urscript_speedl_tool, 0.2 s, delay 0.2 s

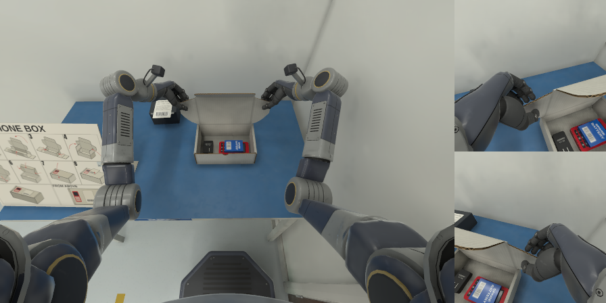R 138 461 535, -57 82 -1, -1 0 100, 20, tips 16 31 123, 21 64 125, 4 67 125, -12 66 122, -27 68 109. L -154 462 532, 57 82 0, 1 0 -100, 20, tips 16 -31 123, 21 -65 125, 4 -68 125, -12 -66 122, -27 -69 109. Base. Head 0 55. Camera 1445, 0 82 57, 100 0 0

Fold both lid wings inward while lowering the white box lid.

speedl(in_tool([0.000, 0.000, 0.000, 0.00, 0.00, 0.00]), a=5) # right
rq_move(219) # right
set_thumb([0.008, 0.047, -0.017]) # right
set_index([0.000, -0.029, -0.010]) # right
set_middle([0.000, -0.007, -0.003]) # right
set_ring([-0.005, -0.030, 0.000]) # right
set_little([0.000, -0.024, 0.000]) # right
speedl(in_tool([0.000, 0.000, 0.000, 0.00, 0.00, 0.00]), a=5) # left
rq_move(217) # left
set_thumb([0.003, -0.048, -0.015]) # left
set_index([0.000, 0.021, -0.004]) # left
set_middle([0.000, 0.005, -0.005]) # left
set_ring([0.000, 0.026, 0.000]) # left
set_little([0.000, 0.024, 0.000]) # left
set_base([0.000, 0.000, 0.00])
set_head([0.00, 0.00])
